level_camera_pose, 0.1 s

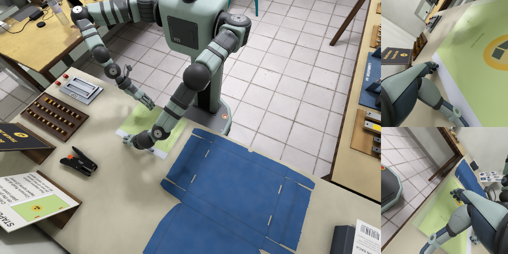R -292 764 575, -1 100 0, 85 1 -53, 81, tips 13 -31 89, 18 110 90, 3 110 91, -10 111 87. L -288 810 354, -1 100 -1, 89 0 -45, 81, tips 13 31 89, 18 -110 90, 3 -111 91, -11 -111 88. Base. Camera 1606, -6 87 48, 100 6 0
R427691394499600500585501447081t500500500i500500500m500500500r500500500 L428702339499600499589500455081t500500500i500500500m500500500r500500500 B500500500

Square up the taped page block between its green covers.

R427691394499600501585501448081i501499501r500500501 L429705339499600500590500455081t503492506i500506505
